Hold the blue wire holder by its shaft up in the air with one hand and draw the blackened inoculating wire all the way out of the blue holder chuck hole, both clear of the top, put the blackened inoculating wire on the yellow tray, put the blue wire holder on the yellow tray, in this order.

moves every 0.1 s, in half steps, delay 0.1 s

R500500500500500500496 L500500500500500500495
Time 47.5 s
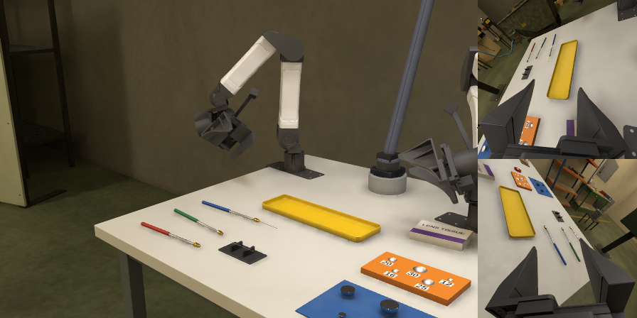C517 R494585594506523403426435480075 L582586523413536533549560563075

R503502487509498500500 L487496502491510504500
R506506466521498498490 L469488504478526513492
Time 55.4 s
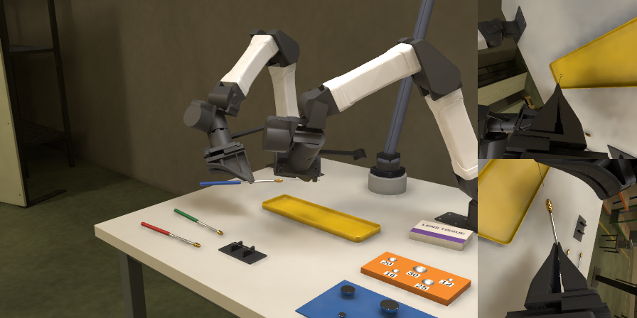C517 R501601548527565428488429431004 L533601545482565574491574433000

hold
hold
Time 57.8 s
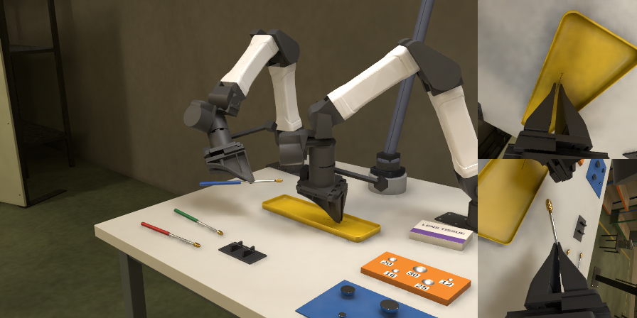C517 R501601548527565428488429431004 L551623533506594533445530422014

L502510499499502498500
hold
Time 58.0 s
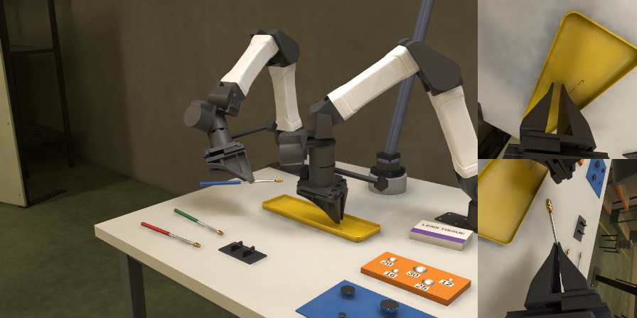C517 R501601548527565428488429431004 L550623533505594533446530422014

hold
R507490496495494503500 L503504496
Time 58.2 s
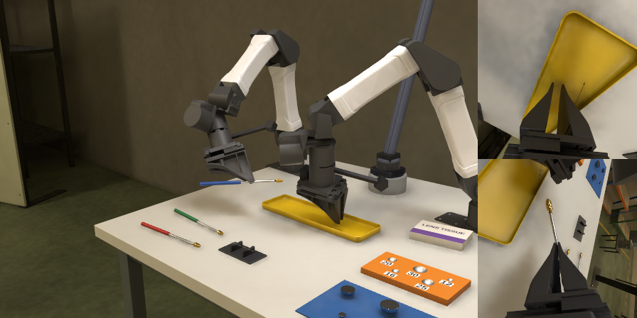C517 R501601548527565428488429431004 L550623533505594533445530422014

R509496496498482510500 L502474490499502503500
R513502494504466518500 L505440482499502507503
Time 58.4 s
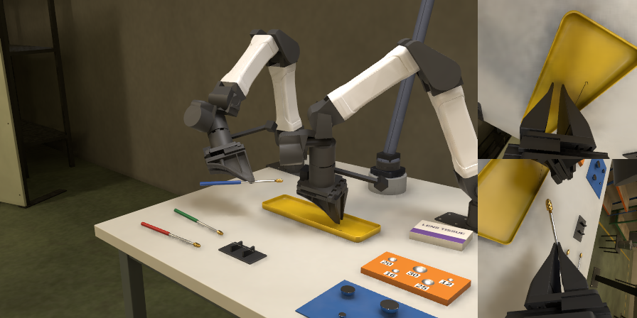C517 R502602548527565429489428431004 L551623533506594533446531422014

R518504491509450527500 L526422463499498512503
R525508492509442531500 L550422444496496515505
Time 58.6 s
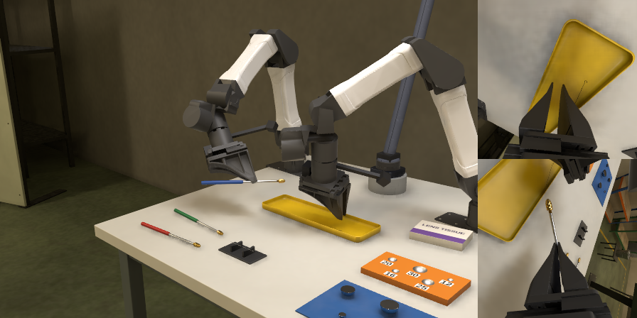C517 R503602548531568434503429429004 L552618532506594533445531422017

R532512497511436532500 L568432431495494518500
R532514502512434534500 L576444429496494515504
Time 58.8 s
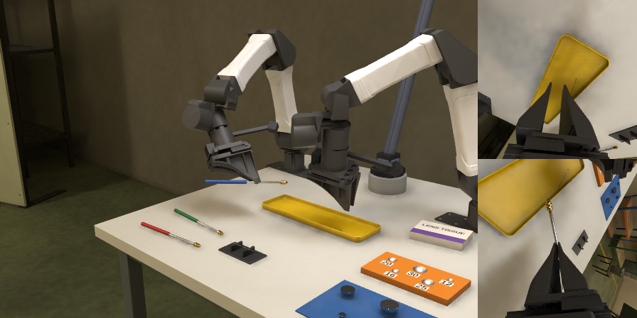C517 R505602547536573442524433430004 L557611526499595532445526421021

R531514500512434534500 L578456428498494514500
R531514500512434534500 L581464429499494516503
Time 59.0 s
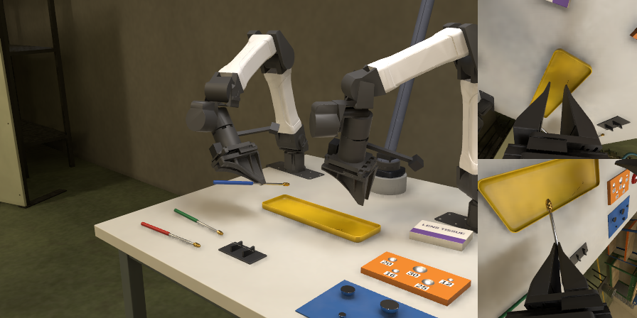C517 R508603548539579453546439435004 L563606519493595531445522419025

R530514498512434534500 L582468431499494516500
R530514501512434534500 L575470436499496516500
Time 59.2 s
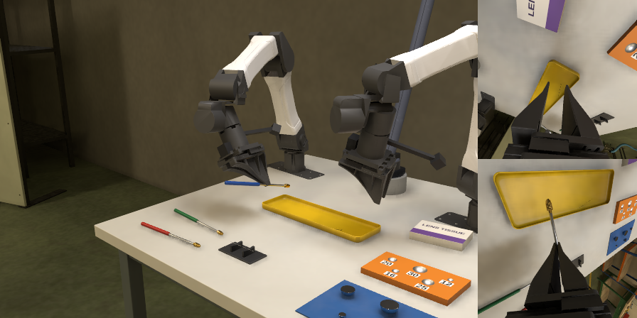C517 R511604547538585464565447445004 L570603512487594530446518418028

R528514502512434534500 L565476446500496513500
R528516502513432536500 L553482458501496511500
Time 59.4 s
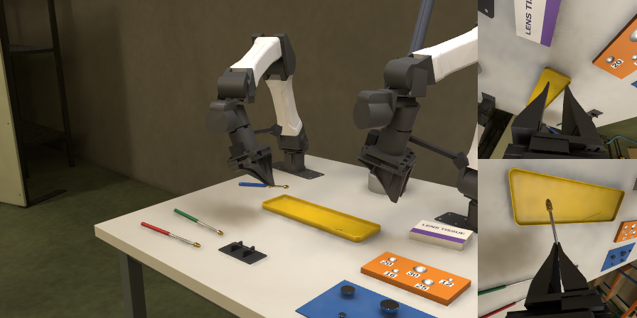C517 R514605548535590475580457459004 L576600505481594529446514417028

R526516498513432536500 L534490479
R526516498512434534500 L518496496501500502503
